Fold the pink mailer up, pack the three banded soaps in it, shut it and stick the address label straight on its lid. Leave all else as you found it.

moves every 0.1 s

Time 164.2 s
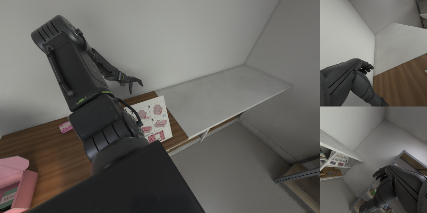C546 R606631202540582541557443559073t513496605i518582605m503582605r490583602l477580590e510609139 L458615402514599508433515428081t512511603i518411604m503410605r489410602l477412586e434523332 E559546

L470562495494480509500
L471562495493480509500
L473559495494482509500
L482541496496487507500
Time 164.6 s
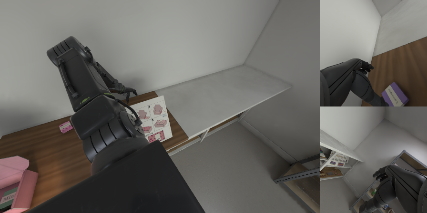C546 R606631202540582541557443559073t513496605i518582605m503582605r490583602l477580590e510609139 L446636401503600502451504413081t512511603i518411604m503410605r489410602l477412586e432535336 E559546

L493521497
L499507498499498502500
hold
hold
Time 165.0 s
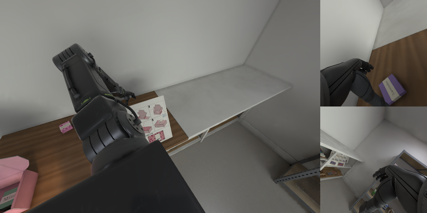C546 R606631202540582541557443559073t513496605i518582605m503582605r490583602l477580590e510609139 L444642400500600500456500410081t512511603i518411604m503410605r489410602l477412586e432538337 E559546

L501500499
hold
hold
L501499499
hold
hold
L501499499
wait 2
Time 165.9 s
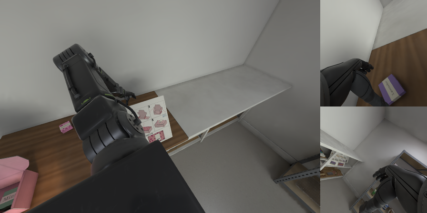C546 R606631202540582541557443559073t513496605i518582605m503582605r490583602l477580590e510609139 L444642400500600500456500410081t512511603i518411604m503410605r489410602l477412586e432539337 E559546

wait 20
L501502499
L502521500
L503541500500501500500
L503547500
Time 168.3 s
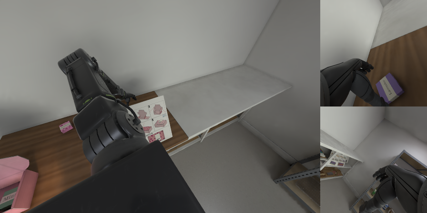C546 R606631202540582541557443559073t513496605i518582605m503582605r490583602l477580590e510609139 L444646401500600500456500410081t512511603i518411604m503410605r489410602l477412586e433544339 E559546

L502541501
L501533500
L501527500
L501517499
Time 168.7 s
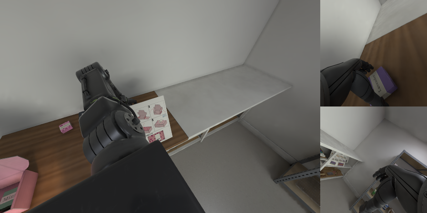C546 R606631201540582541557443559073t513496605i518582605m503582605r490583602l477580590e510609139 L445661400500600500455500411081t512511603i518411604m503410605r489410602l477412586e438556342 E559546

hold
hold
L500500499
hold
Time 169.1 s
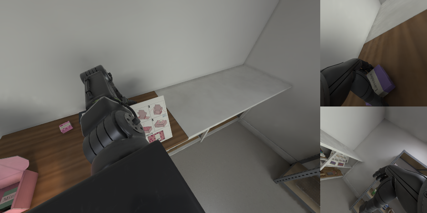C546 R606631202540582541557443559073t513496605i518582605m503582605r490583602l477580590e510609139 L445664401500600500455500411081t512511603i518411604m503410605r489410602l477412586e439558342 E559546

hold
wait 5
Lt500492501i499506501m500503500r500503500l500502501
Lt500486501i499511501m500509500r500508500l500506503
Lt500484501i500514500m500512500r500512500l500508504
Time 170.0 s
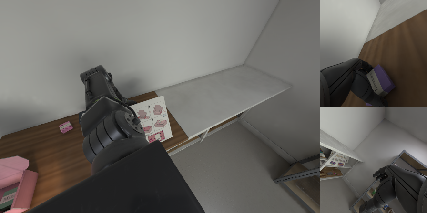C546 R606631202540582541557443559073t513496605i518582605m503582605r490583602l477580590e510609139 L445664401500600500455500411075t513503604i517418605m503414605r489414602l477415587e439558342 E559546

Lt500493500i500511500m500512500r500512500
Li501500500m500507500l500506503
Lt501489500i500503500m500499500l500505502
Lt501479499i500507500m500499500
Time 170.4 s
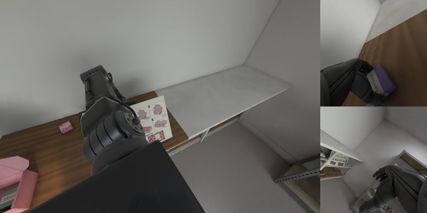C546 R606631202540582541557443559073t513496605i518582605m503582605r490583602l477580590e510609139 L445664401500600500455500411062t513498604i518423605m503423605r489424602l477423591e439558342 E559546

Lt501473498i499512500m500502500
Lt500476498m500504500r501503500
Lt499475497i500516500m501507500r501504500l500503500
hold
Ll500503501
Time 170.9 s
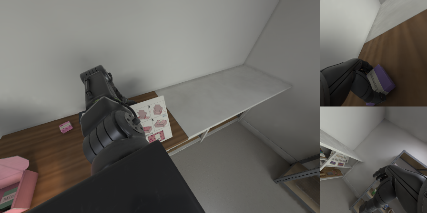C546 R606631202540582541557443559073t513496605i518582605m503582605r490583602l477580590e510609139 L445664401500600500455500411060t513495605i518423605m504423605r490423602l477426591e439558342 E559546

Ll500501501
hold
L501497499
L501485499
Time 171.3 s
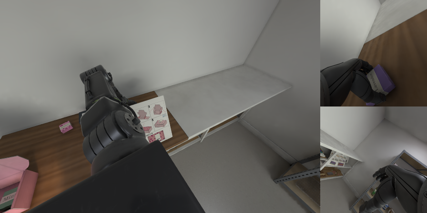C546 R606631202540582541557443559073t513496605i518582605m503582605r490583602l477580590e510609139 L445664400500600500455500411060t513495605i518423605m504422605r490423602l477426592e439558342 E559546

L500471500
L500456499
L499447497
L496443494501502499500l501500500
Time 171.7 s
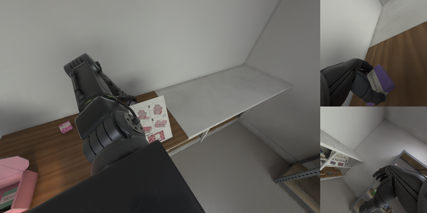C546 R606631201540582541557443559073t513496605i518582605m503582605r490583602l477580590e510609139 L445649400500600500455500411060t513495605i518423605m504422605r490423602l477426592e434546339 E559546

L492444489501505498500
L486448483502508497500
L480452476503510496500
L475455472503512495500
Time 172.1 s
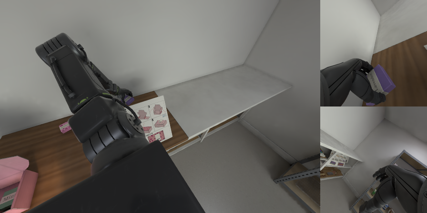C546 R606631202540582541557443559073t513496605i518582605m503582605r490583602l477580590e510609139 L439631395503600504447505416060t513495605i518423605m504422605r490422602l477425592e430530332 E559546

L473456470503513494500
L472457469503513494500
L474460471503512494500
L482472479502509496500
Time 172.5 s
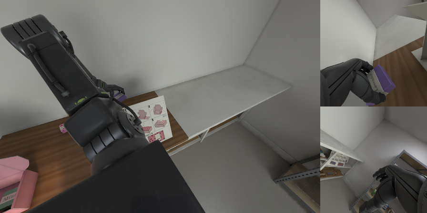C546 R606631202540582541557443559073t513496605i518582605m503582605r490583602l477580590e510609139 L430616385511599507435512425060t513495605i518423605m504422605r490422602l477425592e428520324 E559546

hold
L498495496
hold
hold
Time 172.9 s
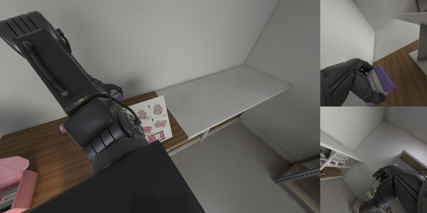C546 R606631202540582541557443559073t513496605i518582605m503582605r490583602l477580590e510609139 L429614383512599507433513427060t513495605i518423605m504422605r490422602l477425592e427518323 E559546

hold
B499498506
Lt501475497i499516500 B498493515
B497488526
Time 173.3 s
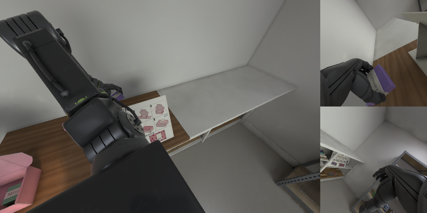C546 R606631201540582541557443559073t513496605i518582605m503582605r490583602l477580590e509609138 L429615383512599507433513427060t513495605i518423605m504422605r490422602l477425592e428518323 E559546

B497484537
B496480546
B495476555
Lt502475497l500499500 B494472562
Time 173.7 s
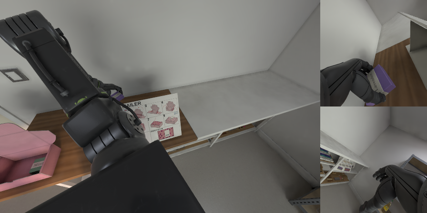C546 R606631201540582541557443559073t513496605i518582605m503582605r490583602l477580590e508609140 L429614383512599507433513427060t513495605i518423605m504422605r490422602l477425592e429517325 E559546

B494470568
B493468573
B493467576
B493466577
